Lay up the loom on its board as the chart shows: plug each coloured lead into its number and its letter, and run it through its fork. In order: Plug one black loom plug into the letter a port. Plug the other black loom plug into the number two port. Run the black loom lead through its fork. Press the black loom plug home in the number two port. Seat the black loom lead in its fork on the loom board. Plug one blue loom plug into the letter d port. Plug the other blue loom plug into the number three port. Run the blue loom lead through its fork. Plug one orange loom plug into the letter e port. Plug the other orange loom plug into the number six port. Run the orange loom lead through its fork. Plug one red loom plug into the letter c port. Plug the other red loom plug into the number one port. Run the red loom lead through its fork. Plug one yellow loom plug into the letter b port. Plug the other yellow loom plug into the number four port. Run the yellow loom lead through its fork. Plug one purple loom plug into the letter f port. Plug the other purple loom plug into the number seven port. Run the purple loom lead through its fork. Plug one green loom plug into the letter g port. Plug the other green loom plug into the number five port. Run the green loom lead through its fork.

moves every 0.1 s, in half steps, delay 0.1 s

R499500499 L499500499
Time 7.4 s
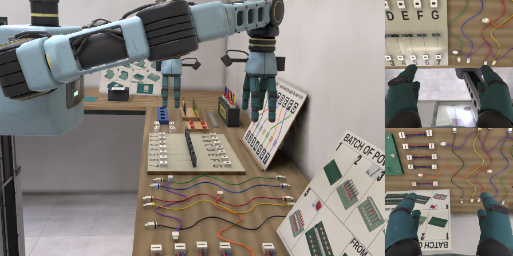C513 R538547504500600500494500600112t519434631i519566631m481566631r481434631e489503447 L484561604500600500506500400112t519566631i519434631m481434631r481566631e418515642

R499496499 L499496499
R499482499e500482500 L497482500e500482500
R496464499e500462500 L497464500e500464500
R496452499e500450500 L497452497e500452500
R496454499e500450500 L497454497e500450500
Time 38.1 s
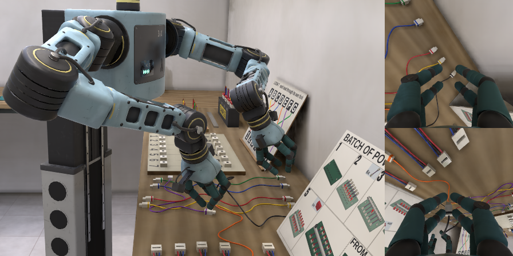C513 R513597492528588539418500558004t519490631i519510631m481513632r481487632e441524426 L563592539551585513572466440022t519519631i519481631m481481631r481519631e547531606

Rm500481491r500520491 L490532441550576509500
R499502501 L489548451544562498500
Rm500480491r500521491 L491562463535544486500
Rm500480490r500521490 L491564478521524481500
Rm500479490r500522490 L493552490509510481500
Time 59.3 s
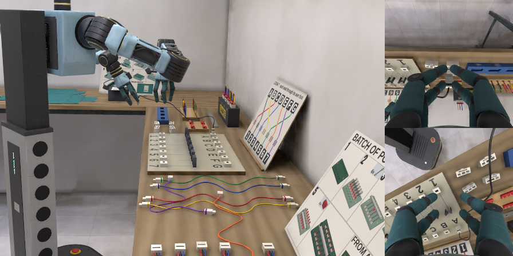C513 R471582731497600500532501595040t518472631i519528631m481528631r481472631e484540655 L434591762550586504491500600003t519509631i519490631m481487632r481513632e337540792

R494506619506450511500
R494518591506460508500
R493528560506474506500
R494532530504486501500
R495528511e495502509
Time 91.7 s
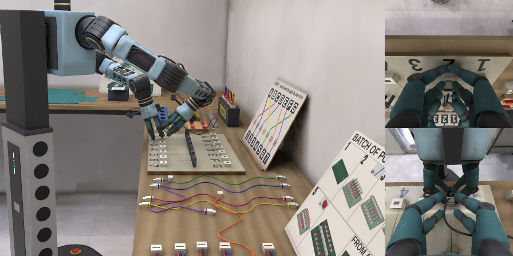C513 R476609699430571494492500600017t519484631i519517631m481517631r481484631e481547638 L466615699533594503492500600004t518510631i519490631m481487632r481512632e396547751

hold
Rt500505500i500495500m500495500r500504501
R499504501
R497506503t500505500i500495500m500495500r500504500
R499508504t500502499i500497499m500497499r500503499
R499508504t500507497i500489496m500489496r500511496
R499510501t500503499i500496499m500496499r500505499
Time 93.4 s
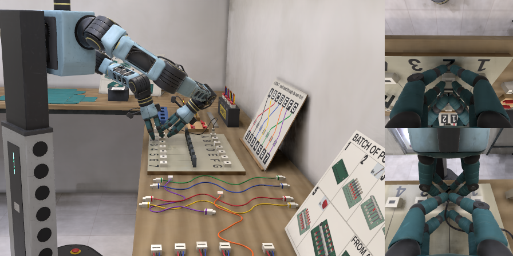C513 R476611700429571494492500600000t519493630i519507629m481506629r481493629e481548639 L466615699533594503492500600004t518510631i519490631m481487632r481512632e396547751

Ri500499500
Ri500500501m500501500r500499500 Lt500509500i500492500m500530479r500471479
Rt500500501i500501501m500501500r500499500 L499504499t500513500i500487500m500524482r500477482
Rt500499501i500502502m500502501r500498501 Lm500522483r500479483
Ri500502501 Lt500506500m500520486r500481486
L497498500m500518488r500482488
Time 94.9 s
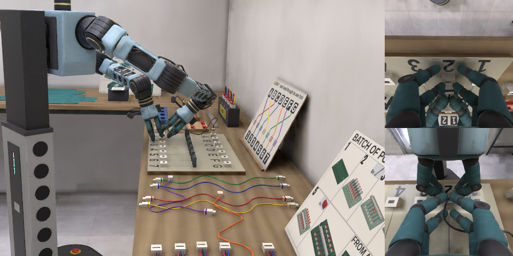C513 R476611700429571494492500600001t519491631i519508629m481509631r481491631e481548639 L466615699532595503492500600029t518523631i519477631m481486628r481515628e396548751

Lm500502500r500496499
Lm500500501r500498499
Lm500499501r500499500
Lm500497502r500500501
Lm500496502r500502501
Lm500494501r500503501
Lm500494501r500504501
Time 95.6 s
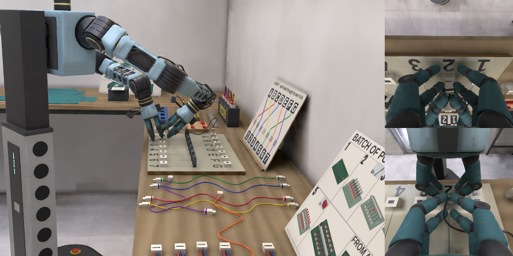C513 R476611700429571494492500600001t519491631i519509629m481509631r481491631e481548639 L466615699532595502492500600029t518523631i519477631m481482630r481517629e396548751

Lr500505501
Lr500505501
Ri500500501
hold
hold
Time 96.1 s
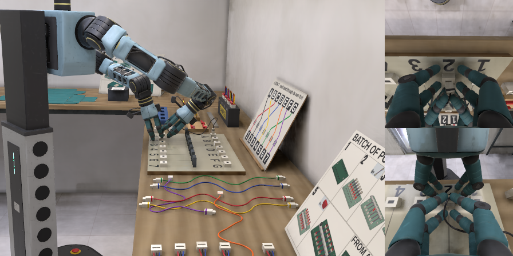C513 R476611700429571494492500600002t519491631i519509630m481509631r481491631e481548639 L466615699532595503492500600029t518523631i519477631m481478631r481522631e396548751

hold
Rt500499500i500500501m500501500r500499500
hold
hold
R497512497i500500501
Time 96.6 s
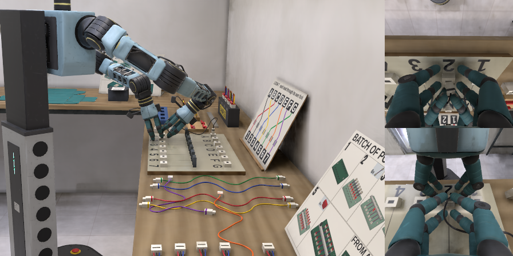C513 R476611700429571494492500600003t519491631i519510630m481510631r481490631e481548639 L466615699532595503492500600029t518523631i519477631m481478631r481523631e396548751

R497516497
Ri500500501
R497516494
hold
hold
R497518494i500499502
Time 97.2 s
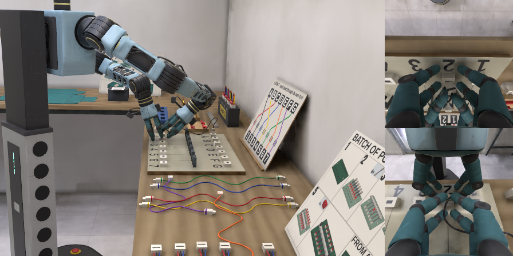C513 R476611700429570495492499600004t519490631i519510631m481510631r481490631e481548640 L466615699532595503492500600029t518523631i519477631m481478631r481523631e396547751

R497520494
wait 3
R497522492
R497526492
hold
Ri500501502
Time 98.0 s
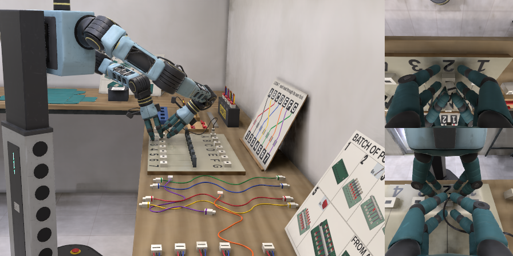C513 R476612701429570495492499600003t519490631i519509631m481510631r481490631e480548640 L466615699532595503492500600029t518523631i519477631m481478631r481523631e396548751

hold
hold
R498528490
R498530490
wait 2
R498524490e501496496
R498520490 L503500500
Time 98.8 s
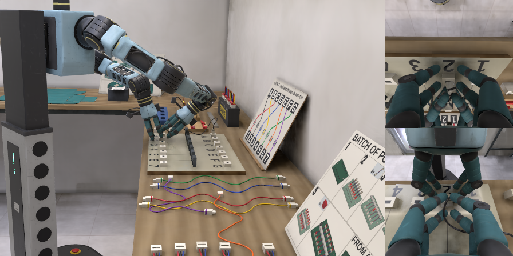C513 R476612701428569496492498600003t519490631i519510631m481510631r481490631e480548641 L466615699532595503492500600029t518523631i519477631m481478631r481523631e396548751

R498514490i500502503
R500510489 L501498499
R498510490 L501496499
R498510490
Ri500498500
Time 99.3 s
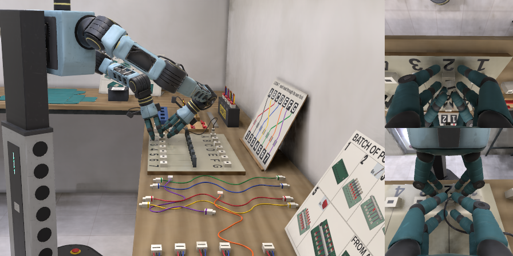C513 R476611700429570495492499600006t519490631i519512633m481510631r481490631e481547639 L466614699532595503492500600029t518523631i519477631m481478631r481523631e396547751

L499500499
Ri500496499
hold
Ri500495499
hold
Ri500494498
Ri500493498
hold
Ri500492497
L501504499
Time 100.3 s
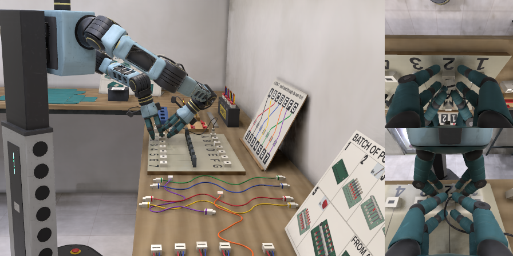C513 R476611700429570495492499600006t519490631i519513632m481510631r481490631e481547639 L466613699532595503492500600029t518523631i519477631m481478631r481523631e396547751

Ri500492497
Ri500491497
hold
Ri500490497
hold
R498510493 L499500499t500496500i500504500m500505500r500496500
R500508492i500489496 L499498499
R500506492 Lt500496500i500504500r500496500
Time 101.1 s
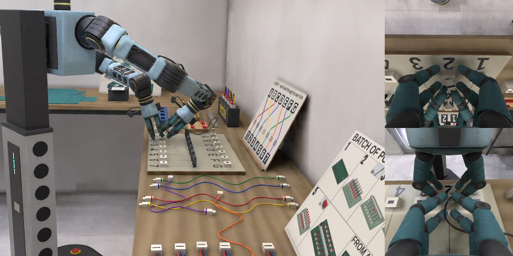C513 R476611700429570495492500600006t519490631i519512632m481510631r481490631e481547639 L466614699532595502492500600028t518522631i519478631m481478631r481522631e396547751

L499498499t500496500i500504500m500505500r500496500
R498506496i500489496 Lt500496500i500504500m500505500r500496500
Ri500491497 Lt500496500i500504500r500496500
R499508499i500493498 Lt500496500i500504500m500499500r500496500
R499508499t500499500 L500502500t500496500i500504500r500496500
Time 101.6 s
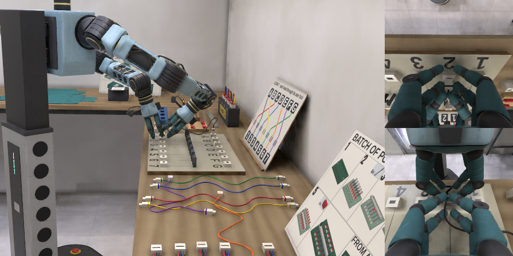C513 R476611699429571495492500600000t519490631i519507630m481510631r481490631e481547639 L466613699532595503492500600015t518515631i519484631m481484631r481516631e396547751

R499508499i500495499 Lt500496500i500504500r500501500
Ri500496499 Lt500496500i500504500
Ri500498499 Lt500496500i500504500
Ri500498500 Lt500496500i500504500
Rt499501500i500499500 L499502499t500496500i500504500
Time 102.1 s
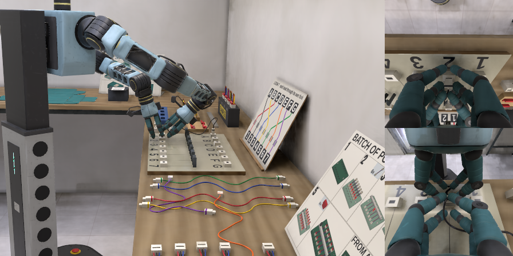C513 R476611700429571494492500600001t519489631i519506630m481510631r481490631e481547639 L466613699532595503492500600003t518509631i519489631m481482631r481516631e396547751

Ri500500501 Lt500496500i500504500
Li500504500
Rt500502500i500501501 Lt500495497i500509496m500511496r500491497
Ri500502501 Lt500498500i500504500m500505500r500496501
Lt500499500i500502499m500501500r500500501
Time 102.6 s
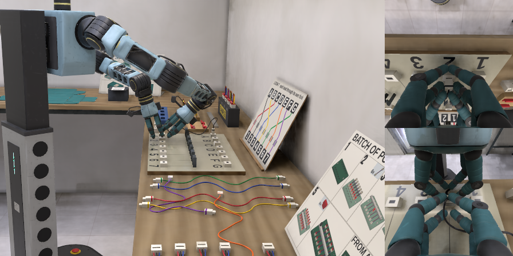C513 R476611700429571494492500600001t518490631i519506630m481510631r481490631e481547639 L466613699532595503492500600000t518505631i519493631m481484631r481515631e396547751

Ri500503501 Lt500496499i500506498m500503499r500497499
Li500506497
Ri500503501 Lt500495498i500507497m500505498r500494498
Ri500503502 Lr500495498
Rt501499499i500504502
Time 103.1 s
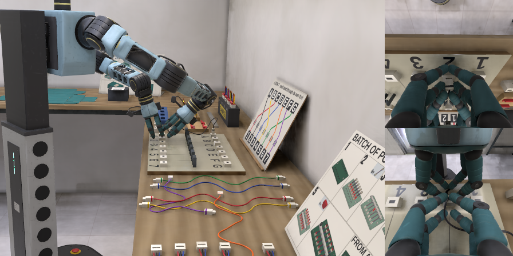C513 R476611700429571494492500600001t518491631i519508630m481510631r481490631e481547639 L466613699532595503492500600000t518505631i519493631m481486631r481515631e396547751

R499508499 Lt500496498i500506497m500504499
hold
R501508499t500498500i500505502
Rt500498501i500505503 Lt500497498
Ri500503502 Li500505498
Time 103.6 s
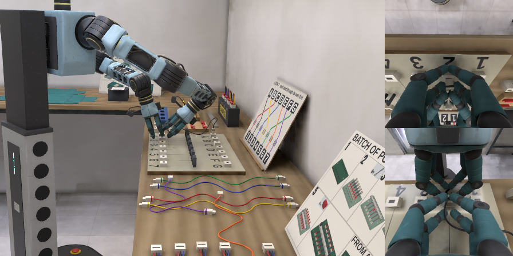C513 R476611700429571494492500600002t519491630i519509630m481510631r481490631e481547639 L466613699532595503492500600000t518505631i519493631m481486630r481516631e396547751

Rt500502499i500496499m500495498r500505498
Rt499505498i500492496m500491496r500510496
R497506497i500493497m500492497r500508497 Lt500497499
R497506497t500503499m500495498r500505498
hold
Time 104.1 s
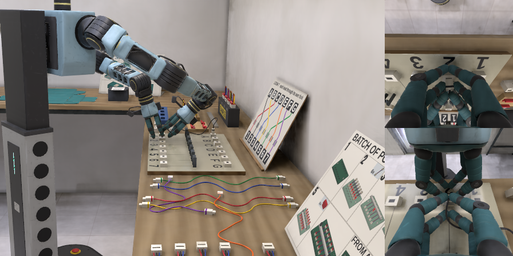C513 R477611700429571494492500600000t519492630i519508630m481506629r481494629e481547640 L466613699532595503492500600000t518505631i519493631m481487630r481516631e396547751

Rt500502500i500495499m500497499r500503499
Rt500501500 Lt500498499i500504498
Ri500496499 Lt500500499i500502498r500494499
Rm500498500r500502500 Lt500504499i500498499m500503500
Rt500501500i500498499m500499500r500501500 Lt500506500i500495500r500494500
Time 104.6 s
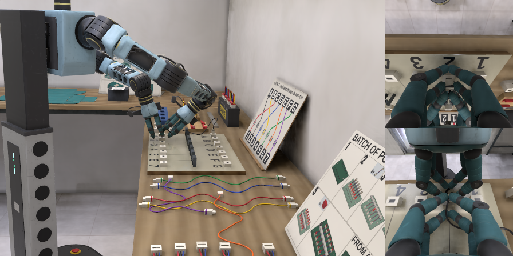C513 R476611700429571494492500600000t519492630i519508630m481507630r481493630e481547639 L466613699532595503492500600000t518506631i519493631m481487630r481516631e396547751

Rt500500501i500499500
Rm500500501r500500499 Lm500504500r500493499
Rr500499500 Li500499500m500505499r500492498
Rr500501500 Lt500499500m500506499r500491497
Rr500501501 Li500501500r500490497
Lm500507498r500489496
Lm500507498r500488496
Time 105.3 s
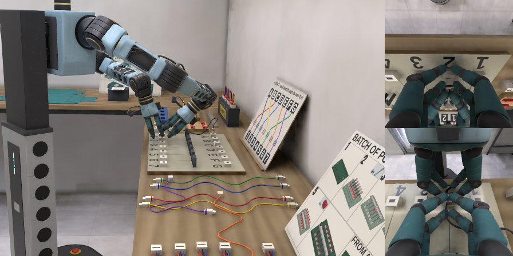C513 R477611700430571494492500600000t519492631i519508630m481508631r481493631e481547639 L466613699532595503492500600006t518511631i519489631m481487632r481515633e396547751

Lt500499500i500501500m500508498r500487496
Lr500486495
Lm500509497r500485495
hold
Ri500499501 Lm500510496r500484494
Lm500511496r500483493
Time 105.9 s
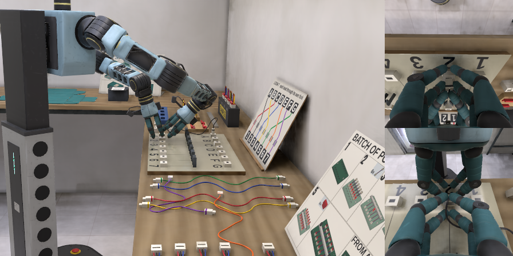C513 R477611700430571494492500600000t519492631i519508630m481508631r481493631e481547639 L466613699532595503492500600004t518510631i519490631m481487633r481514633e396547751

hold
Lm500512495r500482492
Lr500481492
Lm500513494
Lm500514494r500480491
hold
Lm500515493r500479490
Lr500478490
R497508497 L500504497m500516493
R497510497 L500508497r500477489
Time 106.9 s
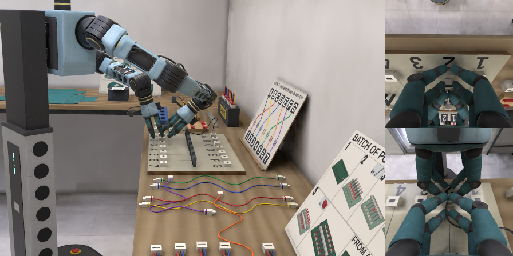C513 R477611700430571494492500600000t519491631i519507631m481508631r481493631e481547639 L466613699532595503492500600004t518510631i519490631m481487632r481514632e396547751

Lm500517493
Lr500476488
Lm500518492
Lm500519492r500475487
hold
Lm500520491r500474487
